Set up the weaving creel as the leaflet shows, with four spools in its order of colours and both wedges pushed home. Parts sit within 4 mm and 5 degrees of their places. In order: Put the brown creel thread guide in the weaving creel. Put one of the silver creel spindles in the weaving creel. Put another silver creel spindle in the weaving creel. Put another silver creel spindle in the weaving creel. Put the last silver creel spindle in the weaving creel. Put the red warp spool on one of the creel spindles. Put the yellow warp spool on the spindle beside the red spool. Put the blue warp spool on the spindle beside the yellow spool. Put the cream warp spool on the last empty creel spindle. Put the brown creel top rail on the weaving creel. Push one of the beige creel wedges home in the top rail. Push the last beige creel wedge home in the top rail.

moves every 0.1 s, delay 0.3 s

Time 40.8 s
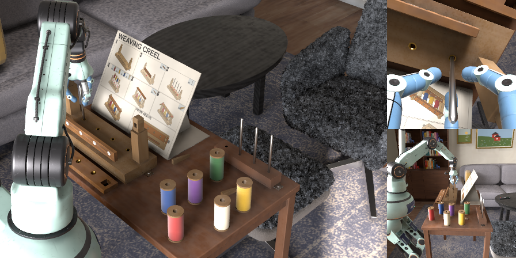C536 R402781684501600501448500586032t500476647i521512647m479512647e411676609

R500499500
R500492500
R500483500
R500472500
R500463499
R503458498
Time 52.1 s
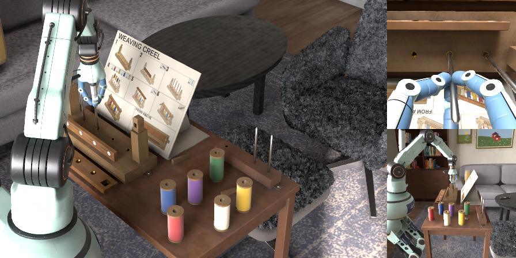C536 R415775671500600501476499597003t500491647i509504648m491504648e418663599

R500510500
R500508500
R500505500
hold
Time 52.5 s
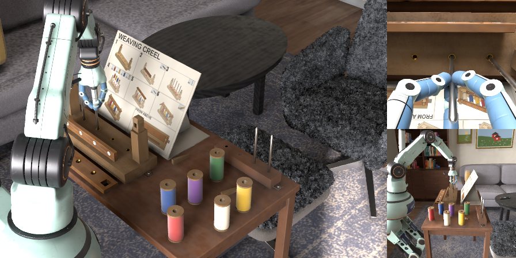C536 R416778670500600500476500597003t500491647i509504648m491504648e418664600

hold
Rt500501500i498500499m501500499
Rt500501500i499500500m501500500
Rt500499500i501500500m499500500
Rt500497500i502501500m498501500
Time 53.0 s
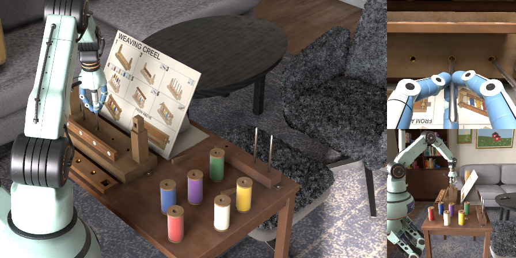C536 R416780670500600500476500597004t500491647i510504648m490504648e418665601

Rt500495499i504502499m497502499
Rt500486500i512508499m489508499
Rt500489500i509507499m491507499
Ri506505499m493505499
Rm498501500
hold
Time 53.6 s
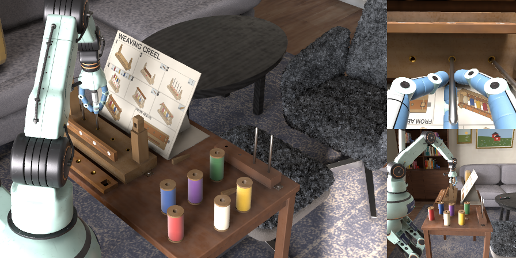C536 R416781670500600500476500597015t500485646i514507647m487507647e418665601

hold
hold
R500499500
R500493500
